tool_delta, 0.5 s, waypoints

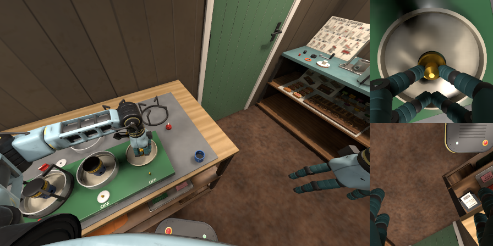R 371 392 104, 0 100 -1, -99 0 11, 112, tips 19 -66 131, 19 66 131, -19 66 131, -19 -66 131. L -175 541 294, 0 100 0, -7 0 100, 13, tips 19 15 130, 19 -14 130, -19 -6 127, -19 7 127. Base. Camera 612, 0 77 64, 100 0 0

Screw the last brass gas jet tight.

R500500500500500500500i500500500m500500500r500500500 L512483499500500642487t500492497i500513494m500505498r500495498 B500500500
